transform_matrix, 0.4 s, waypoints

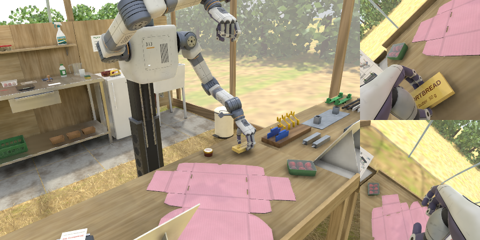R 511 100 573, 0 0 -100, 100 0 0, 24, tips 16 20 106, 16 75 107, 6 43 74, -10 40 66, -22 39 60. L 477 264 41, -1 0 -100, -100 6 1, 46, tips 15 -13 124, 23 -73 125, 6 -73 126, -10 -43 56, -22 -42 51. Base. Camera 1261 -674 669, -77 53 -36, 59 81 -7
right matrix: 0.001 1.000 0.000 0.511 1.000 -0.001 0.001 0.100 0.001 0.000 -1.000 0.573; gripper: 0.024; thumb: 0.016 0.020 0.106; index: 0.016 0.075 0.107; middle: 0.006 0.043 0.074; ring: -0.010 0.040 0.066; little: -0.022 0.039 0.060
left matrix: -0.060 -0.998 -0.005 0.477 -0.998 0.060 0.004 0.264 -0.003 0.005 -1.000 0.041; gripper: 0.046; thumb: 0.015 -0.013 0.124; index: 0.023 -0.073 0.125; middle: 0.006 -0.073 0.126; ring: -0.010 -0.043 0.056; little: -0.022 -0.042 0.051
base: 0.000 0.000 0.000

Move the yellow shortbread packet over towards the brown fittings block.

right matrix: 0.000 1.000 0.000 0.511 1.000 0.000 0.001 0.100 0.001 0.000 -1.000 0.573; thumb: 0.016 0.020 0.107; middle: 0.006 0.043 0.075; little: -0.021 0.039 0.060
left matrix: -0.486 -0.874 -0.001 0.480 -0.874 0.486 0.001 0.300 0.000 0.002 -1.000 0.041; gripper: 0.031; thumb: 0.016 -0.022 0.124; index: 0.023 -0.069 0.124; middle: 0.006 -0.069 0.125; little: -0.021 -0.041 0.051
